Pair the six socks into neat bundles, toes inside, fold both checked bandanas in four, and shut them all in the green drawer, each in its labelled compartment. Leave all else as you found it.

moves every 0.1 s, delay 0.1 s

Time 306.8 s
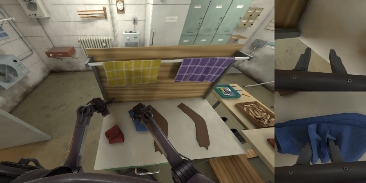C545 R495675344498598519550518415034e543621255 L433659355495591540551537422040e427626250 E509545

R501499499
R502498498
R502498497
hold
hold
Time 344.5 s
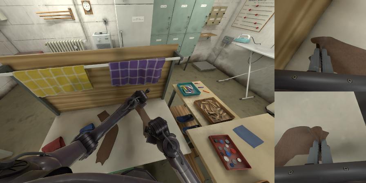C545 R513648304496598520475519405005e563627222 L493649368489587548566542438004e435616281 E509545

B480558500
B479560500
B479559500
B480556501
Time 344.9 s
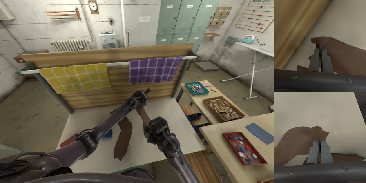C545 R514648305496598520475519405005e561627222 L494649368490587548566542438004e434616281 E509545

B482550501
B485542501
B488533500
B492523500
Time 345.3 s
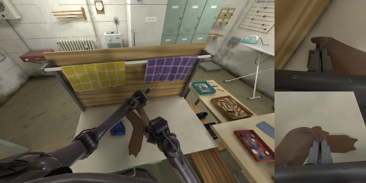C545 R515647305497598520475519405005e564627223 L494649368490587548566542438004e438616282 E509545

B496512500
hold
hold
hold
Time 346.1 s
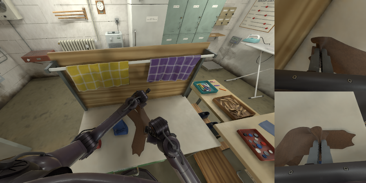C545 R514648305496598520475519405005e561627222 L494649368490587548566542438004e434616281 E509545

hold
hold
hold
hold
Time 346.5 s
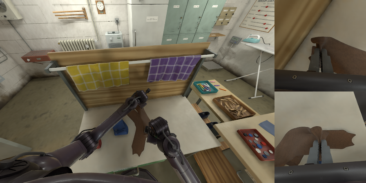C545 R514648305496598520475519405005e561627222 L494649368490587548566542438004e434616281 E509545

R499501499 L499501499
R498504499 L498503499
R496507499499500500500 L496506500499500500500
R495510499 L495508500
R494513500499500500500 L494511500499500500500
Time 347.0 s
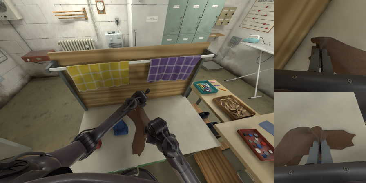C545 R513649305496598520475518405005e561627222 L493650368490587548566542438004e434617280 E509545

R493515500498499500500 L493513500
R492514500498499500500 L492513500498499501500
R491514499498500500500 L491513499498499503500
R491514498497500500500 L491513498497499505500
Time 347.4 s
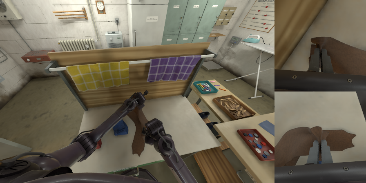C545 R510656305496599517476516404005e559627223 L490656369489588546566541437004e433617279 E509545

R490514498497500499500 L491513498497499506500
R490513498497500499500 L490513498497499506500
R490513498497500500500 L489513498498499506500
R490514497497500500500 L489513497498499506500
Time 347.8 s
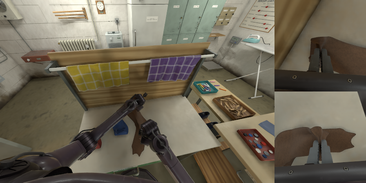C545 R506661304498599513476512404005e557627225 L487661368482589542564543436004e433616281 E509545

R490514497497500499500 L489512497499499505500
R490513497497500499500 L490512498500499504500
R490513497497500500500 L491512498500499504500
R492514497497500500500 L493512497499499504500
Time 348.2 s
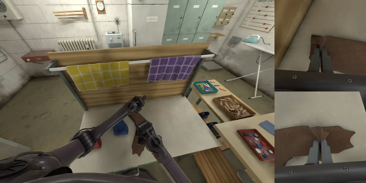C545 R501669304499600507476507403005e555627227 L481668367474588539561547436004e431615282 E509545

R493515497497500499500 L493511497499498504500
R495514497497500499500 L495509498499498504500
R497511498497500500500 L497507499
R498508498498500500500 L499505499500500502500
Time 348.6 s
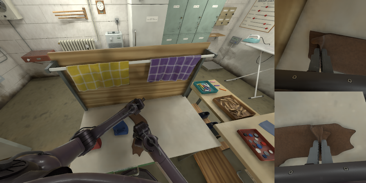C545 R498675303500600502476502403005e552627228 L478673367467587537560549437004e432615283 E509545

R499505498 L499503498
R500502499
L500500499500499500500
hold
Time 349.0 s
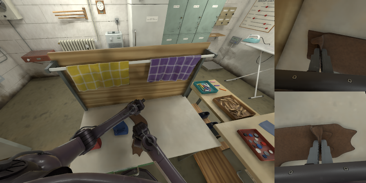C545 R498678302500600501476501403005e550627228 L478675367466586537559550437004e432614284 E509545

R500499499499500500500
hold
hold
hold
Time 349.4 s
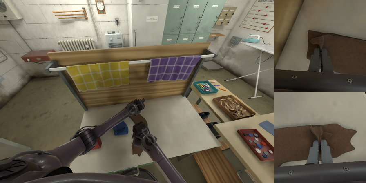C545 R497678302500600500476500403005e550627228 L478675367466587536560550437004e432614284 E509545

hold
R501500499 L501499499
hold
L501499499
R501499499
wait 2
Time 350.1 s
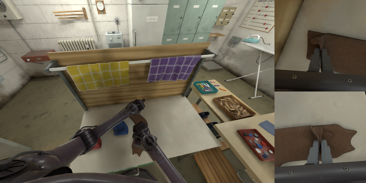C545 R498678302500600500476500403005e550627228 L478675367466587536560550437004e433614284 E509545

R499500497501500500540 L499498500500500500537
R498500494501500500540 L498498501
R498500491501500500540 L497497501
R497500490501500500540 L496497502
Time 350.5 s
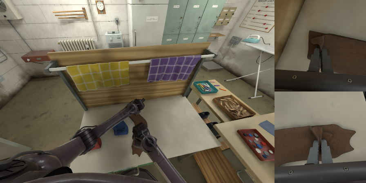C545 R497678301500600501476501403008e551628228 L477675367466587536560550437010e433614284 E509545

R497500489501500500540 L495496503
R497500489500500500533 L495496504
R498500491 L496497503
R498500494501500500500 L498498501
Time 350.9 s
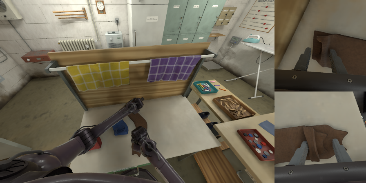C545 R496678297500600501476501403060e553627226 L475674369466587536560550437041e432614284 E509545

hold
L500499499
hold
hold
L500496499
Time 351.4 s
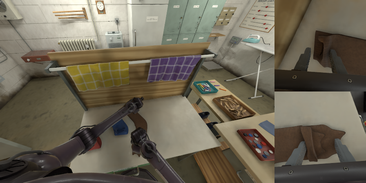C545 R496678296500600502476502403062e554627226 L475674369466587536560550437041e432614284 E509545

L499492499
L498487499
R500500499 L497483498
R500501499499499499500 L495481496500501499500
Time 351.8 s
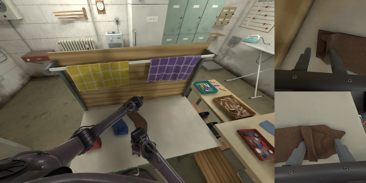C545 R496678296500600502476502403062e554627226 L474670369466587536560550437041e431614284 E509545

L492482494500501497500
R500499499500500500500 L487486491501501495500
L483491489501501494500
L481494487500502493500
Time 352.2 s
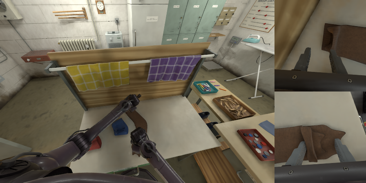C545 R496679296501600501476501403062e554627226 L470663366471588538561547437041e426616279 E509545

L480495487500502492500
L480496486501501492500
L480496486501501493500
R501500499 L482496488501502494500
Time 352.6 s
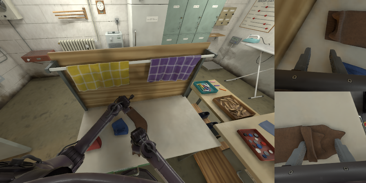C545 R496679296501600501476502403062e554627226 L461661361483591539565540435041e421621266 E509545

L485497490501502494500
L490497492500501496500
L494498494500500498500
hold
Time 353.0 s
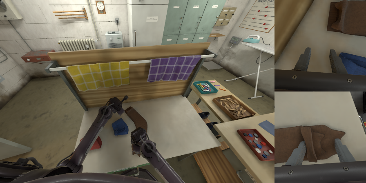C545 R496679296501600501476502403062e554628226 L455660357491591540567535434041e423625255 E509545

hold
hold
L500499499
hold
R500501499
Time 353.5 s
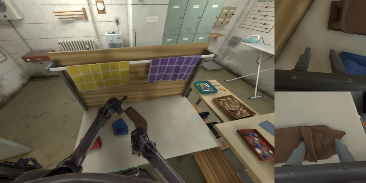C545 R496679296501600501476502403062e554627226 L454660357491591540567535434041e423625254 E509545

R500502499
R501502499
R501503499
hold
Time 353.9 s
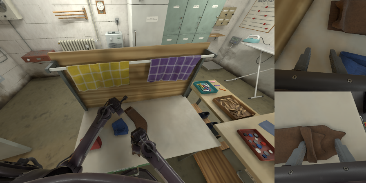C545 R496679296501600502476502403062e554627226 L454660357491591540567535434041e423625254 E509545

hold
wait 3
R501502500499500500493
R502502501
R502502503
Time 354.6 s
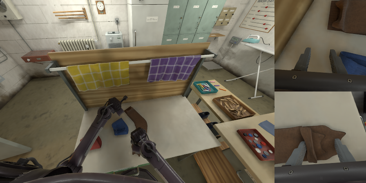C545 R496679296501600502476502403062e554628227 L454660357491591540567535434041e423625254 E509545

R502502503500500500500
R502502502500500500493
R502502502
R502502502499500500493
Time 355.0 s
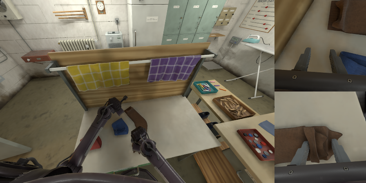C545 R496679298501600502476502403049e554628227 L454660357491591540567535434041e423625254 E509545

R503502503
R503502503499500500493
R503502503
R502502502500500500493
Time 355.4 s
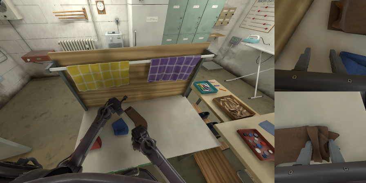C545 R497679300501600502476502403033e552628228 L454660357491591540567535434041e423625254 E509545

R502503502
R502503502500500500493
R502502503
R502502502499500500493
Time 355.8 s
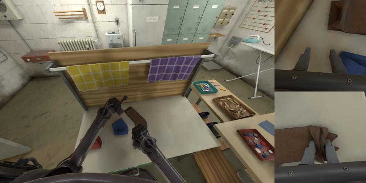C545 R497679302501600502476502403019e552628229 L454660357491591540567535434041e423625254 E509545

hold
R502503499500500500495
hold
R501503498499500500497
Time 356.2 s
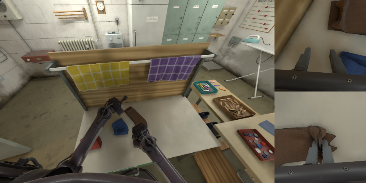C545 R497679302500600502476502403008e551628229 L454660357491591540567535434041e423625254 E509545

hold
hold
hold
R502502497 L498499498
R502501496 L494498498
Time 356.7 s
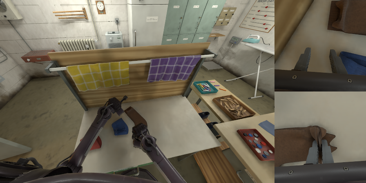C545 R497679302500600502476502403007e551628229 L454660357491591540567535434041e423625254 E509545

R502499493 L490498497
R503497490499500500500 L487498495
R504496487499499500500 L485498494
R504494485499498500500 L483497494
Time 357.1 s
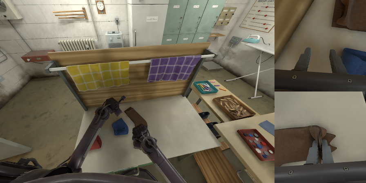C545 R498679300500600501476501403007e552628227 L450660356491591540567535434041e423625251 E509545

R504491488501497500500 L484497495
R503488494502495500500 L487498496
R502485501502494500500 L489498496500500499500
R503482508503494500500 L489499496
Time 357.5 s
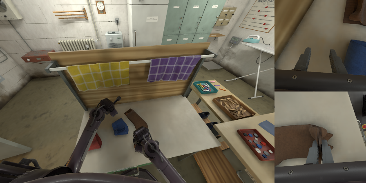C545 R499675296500600502481502402007e556627225 L443659354491591540567535434041e424626248 E509545

R502481512504494501500 L489499496
R502482514504492500500 L490498497
R501482516504491500500 L491498497
R501484518503491500500 L491498496
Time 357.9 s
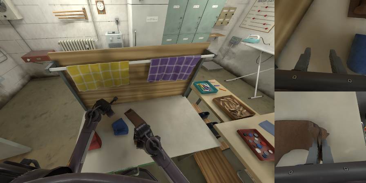C545 R500667301499600507491507401007e556627227 L438659353492591540567534434041e427626245 E509545

R501486519503490500500 L491498496
R501487520504490500500 L492498497
R501489521504489499500 L491498497
R500491522504488499500 L491498496
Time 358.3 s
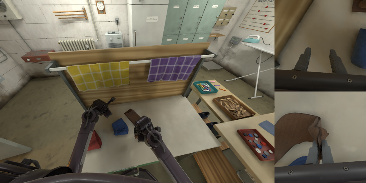C545 R500661308498599511504511401007e553627231 L435658352492591540567534434041e429627243 E509545

R499495522504487499500 L491498496
R498497522503487499497 L492498497
R498500522503487498500 L493498497
R497502522503487498500 L494499497
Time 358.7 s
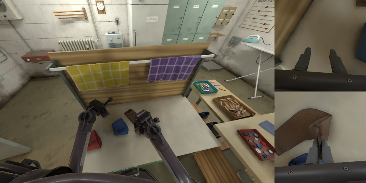C545 R499659318497599516522516404007e549627237 L431658351492591540567534434041e431627242 E509545

R496505521502488498500 L496499498
R495507520501489499500
R495510519501489498500
R495511519501489498500
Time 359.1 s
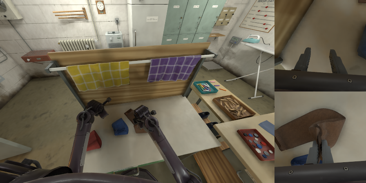C545 R497661329497598518542518411007e545625244 L428658350492591540567534434041e432627241 E509545

R496512518501490499500
R496514516501491499500
R496516513501491498500
R497517512501491498500
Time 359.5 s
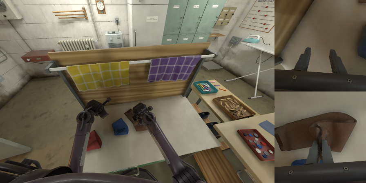C545 R495667338496598519556518419006e543623250 L428658350492591540567534434041e432627241 E509545

R497516510501493499500
R497513508500494500500e500494514
R498509506500496500500
R499506503500498500500
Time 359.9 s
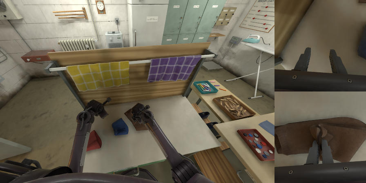C545 R493674343496598519565517426006e543621256 L428658350492591540567534434041e432627241 E509545

R500503500
R501500499501499500500 L500499498
R501499499
L501499499
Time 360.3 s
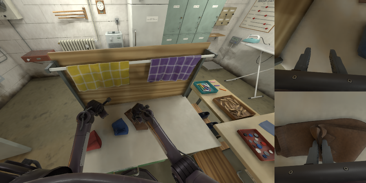C545 R493676344496598519566517427006e543620257 L428658350492591540567534434041e432627241 E509545

hold
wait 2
R500499499500500500523
hold
R500498500
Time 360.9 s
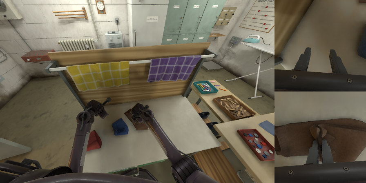C545 R492676344496598519566517427006e543620257 L428658350492591540567534434041e432627241 E509545

R499498501
hold
R500499500e501497506
hold
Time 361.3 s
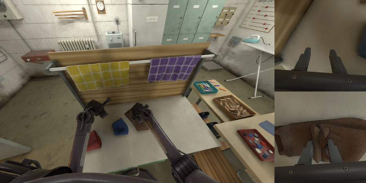C545 R492675344496598519566517427029e543620258 L428658350492591540567534434041e432627241 E509545

hold
hold
hold
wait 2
R501495499501500500500 L502499499
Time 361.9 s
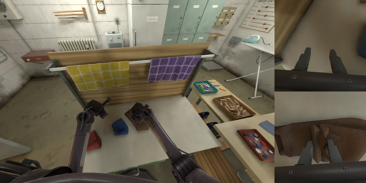C545 R492675344496598519566517427029e543620259 L428658350492591540567534434041e432627241 E509545

R501491499 L503499500
R501485499502500501500 L504499500
R502478499504499501500 L506499501499500500500
R507476499505499501500 L510499502
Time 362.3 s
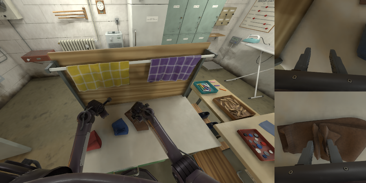C545 R492671344496598522567519428029e543620258 L429658350492592539567534434041e431627241 E509545

R511477500505499501500 L513499503498500500500
R518482502504498500500 L515500503498500500500
R523487503504497500500 L517501504497500500500
R528493503503496499500 L518502504497500500500
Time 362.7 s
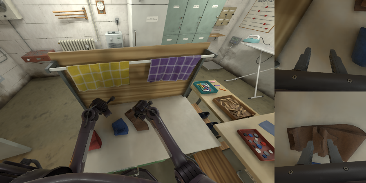C545 R498662345494596528568525431029e546622255 L435658352492593536567532433041e431627245 E509545

R531496504503495499500 L519501504497500499500
R531497504503496499500 L520502504496500499500
R532497503503496499500 L521502504496500499500
R532496504503495499500 L521502504496500499500
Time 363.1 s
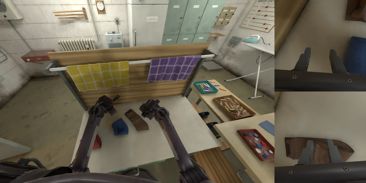C545 R510660347493594532573527437029e550623251 L443659354493595531568527432041e432627250 E509545

R532497504503495499500 L521502504496500499500
R532497503503496499500 L521503504496500499500
R532496502502496498500e506500499 L522504504496500499500
R532496501501495498500e503500502 L523505503495500499500
